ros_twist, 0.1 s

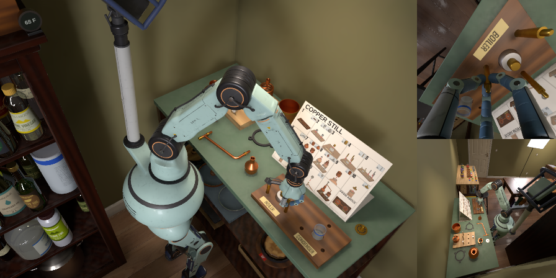R 284 -373 956, 3 1 -100, 98 19 3, 8, tips 0 -10 146, 11 6 146, -11 7 146. Base. Camera -386 -792 2157, 38 54 -75, 82 -57 0

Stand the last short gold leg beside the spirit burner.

twist: {linear: {x: 0.000, y: 0.000, z: -0.020}, angular: {x: 0.00, y: 0.00, z: 0.00}}
gripper: {position: 0.000}
thumb: {thumb_x: 0.000, thumb_y: 0.000, thumb_z: 0.000}
index: {index_x: 0.000, index_y: 0.000, index_z: 0.000}
middle: {middle_x: 0.000, middle_y: 0.000, middle_z: 0.000}
cmd_vel: {linear: {x: 0.000, y: 0.000}, angular: {z: 0.00}}
